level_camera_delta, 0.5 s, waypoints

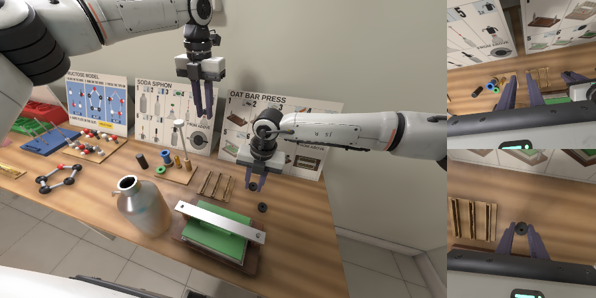R 105 455 296, 0 100 0, 95 0 -30, 30. L -63 256 448, 0 100 0, 94 0 -34, 24. Base. Head 12 43. Camera 502, 0 68 73, 100 0 0

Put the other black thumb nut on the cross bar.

R535402465500477499489 L561537434500479500524
